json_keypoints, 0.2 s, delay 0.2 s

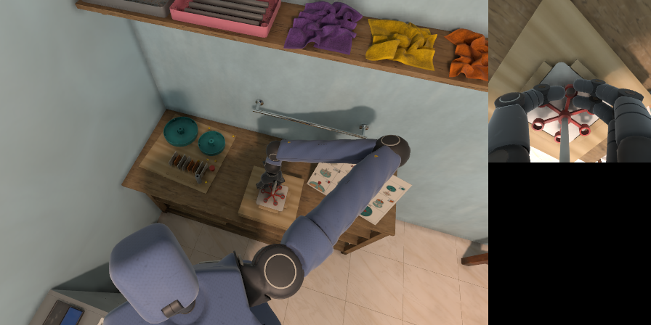R 528 -419 80, 5 -4 -100, 9 -99 5, 12, tips 0 -18 159, 15 15 160, -15 17 160. Base. Camera 25 -134 1371, 46 -13 -88, -27 -96 0
{"arm": {"points": [522.4, -413.4, 199.5, 526.6, -402.9, 78.9, 529.5, -434.6, 80.5], "thumb": [0.0, -18.4, 159.0], "index": [15.2, 15.3, 159.9], "middle": [-15.2, 16.5, 160.1]}, "base": [0.0, 0.0, 0.000]}

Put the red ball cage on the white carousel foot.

{"arm": {"points": [521.8, -414.2, 191.1, 527.2, -409.3, 70.9, 529.0, -429.1, 71.9], "thumb": [0.0, -14.0, 156.6], "index": [15.2, 11.5, 157.7], "middle": [-15.2, 11.0, 157.2]}}
